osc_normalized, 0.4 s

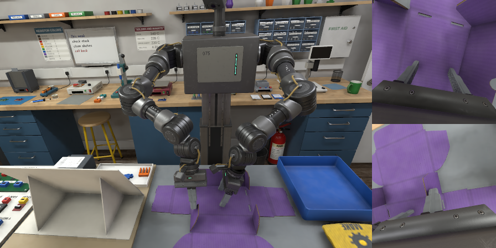R 641 -115 67, 39 9 -92, -2 -99 -11, 0. L 548 -6 17, 0 -31 -95, -100 0 0, 74. Base. Camera 1164 -74 673, -88 -9 -47, -7 100 -5

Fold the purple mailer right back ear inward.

[0.002, 0.153, -0.197, 0.000, 0.000, 0.000, 1.00, 0.000, 0.000, 0.000, 0.000, 0.000, 0.000, -0.34, 0.000, 0.000, 0.000]
